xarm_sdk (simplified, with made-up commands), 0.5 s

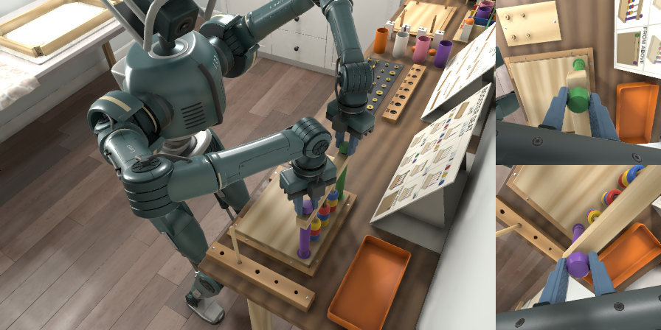R 475 -118 231, -1 0 -100, 56 83 0, 29. L 475 102 232, -1 1 -100, 94 -33 -1, 29. Base. Camera 707 -630 943, -42 56 -72, 84 53 -7
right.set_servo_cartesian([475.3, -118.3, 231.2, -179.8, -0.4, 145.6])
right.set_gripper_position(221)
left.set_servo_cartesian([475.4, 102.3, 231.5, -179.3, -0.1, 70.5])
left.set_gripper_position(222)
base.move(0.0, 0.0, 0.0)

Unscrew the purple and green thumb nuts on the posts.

right.set_servo_cartesian([474.9, -118.3, 231.3, -180.4, -0.3, 210.5])
right.set_gripper_position(142)
left.set_servo_cartesian([475.0, 101.2, 231.6, -179.8, -0.3, 135.3])
left.set_gripper_position(139)
base.move(-0.1, 0.0, 0.0)
